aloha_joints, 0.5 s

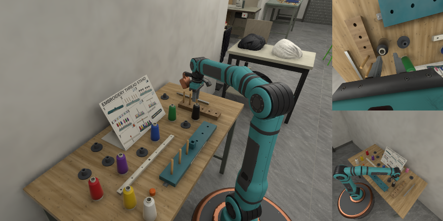R joints 43 -1 104 0 77 -38, 485 -400 169, 0 0 -100, 10 99 0, 32. Base. Camera 127 733 883, 37 -74 -57, -89 -45 1
[0.757, -0.014, 1.813, 0.001, 1.342, -0.656, 0.29, 0.000, 0.000, 0.000]

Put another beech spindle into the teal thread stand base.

[0.844, 0.143, 1.636, -0.004, 1.358, -0.742, 0.29, 0.000, 0.000, 0.000]
